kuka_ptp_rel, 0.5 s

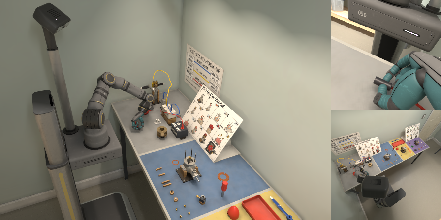R joints -63 63 -48 92 -150 -90 13, 343 102 19, 0 -49 -87, -100 1 0, 1, tips 15 29 90, 16 47 91, 5 37 55. Torso joints 575. Base. Camera -76 -1192 1108, 35 75 -57, 91 -41 2

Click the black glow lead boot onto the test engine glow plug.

PTP_REL {A1 -2.33, A2 -17.91, A3 -5.76, A4 8.06, A5 3.98, A6 1.11, A7 -1.64}
GRIP(0.0)
SET_thumb({thumb_x -2.0, thumb_y -9.9, thumb_z 9.2})
SET_index({index_x -3.1, index_y 8.3, index_z 9.2})
SET_middle({middle_x 0.1, middle_y 1.1, middle_z -1.8})
